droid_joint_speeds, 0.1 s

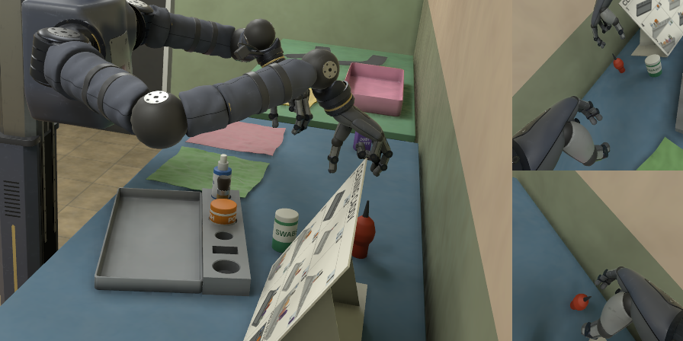R joints 82 42 -69 83 69 -71 22, 664 -214 191, -1 0 -100, 95 30 -1, 72, tips 15 3 125, 24 91 125, 6 90 126, -10 40 66, -21 39 59. L joints 76 35 -68 118 56 -84 52, 506 54 172, 0 0 -100, -91 42 0, 41, tips 15 -18 124, 23 -75 125, 7 -75 126, -10 -40 66, -21 -39 60. Torso joints 658. Base. Camera 594 -1490 669, -9 92 -37, 99 13 9

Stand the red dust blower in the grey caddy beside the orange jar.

[-0.08, -0.20, -0.02, -0.37, -0.20, 0.19, 0.10, 0.24, 0.000, 0.000, 0.000, 0.000, 0.000, 0.000, 0.000, 0.000, 0.000, 0.000, 0.000, 0.000, 0.000, 0.000, 0.000, 0.01, -0.01, 0.00, 0.00, 0.00, -0.01, 0.01, 0.57, 0.000, 0.000, 0.000, 0.000, 0.000, 0.000, 0.000, 0.000, 0.000, 0.000, 0.000, 0.000, 0.000, 0.000, 0.000, 0.000, 0.000, 0.000, 0.00]
